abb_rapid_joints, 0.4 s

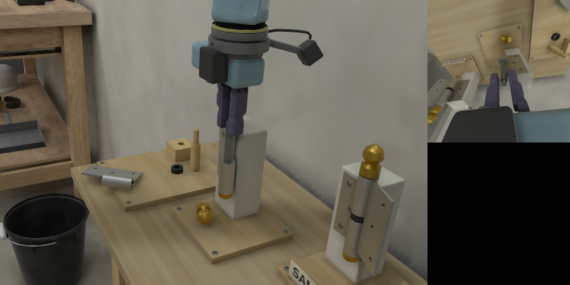R joints -14 36 -34 86 0 76 132, 610 -73 151, 0 -1 -100, -3 100 -1, 16. Torso joints 460. Camera 332 -520 371, 44 79 -43, 88 -47 5
MoveAbsJ [-14.0,36.3,-34.4,85.7,-0.1,76.0,132.4], vmax, fine, tool0;
g_MoveTo 15.8;
Set_torso [459.6];

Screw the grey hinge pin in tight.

MoveAbsJ [-5.9,34.7,-20.7,84.1,-8.2,74.8,89.9], vmax, fine, tool0;
